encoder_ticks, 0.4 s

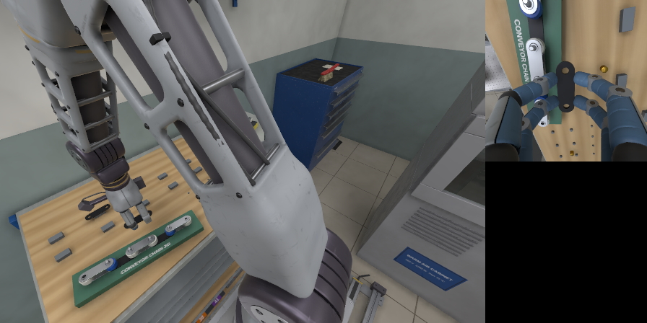R joints -11 26 125 -1 29 19, 690 83 108, 1 0 -100, 99 -14 1, 19, tips 18 -18 146, 18 17 146, -18 17 146, -18 -18 146. Torso joints 464. Base. Camera 242 127 604, 51 -57 -65, -74 -67 0
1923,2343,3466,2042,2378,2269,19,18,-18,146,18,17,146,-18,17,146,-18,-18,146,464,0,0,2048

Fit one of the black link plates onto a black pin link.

1796,2352,3486,2043,2352,2416,4,18,-7,142,18,2,140,-18,3,140,-18,-2,140,464,0,0,2048
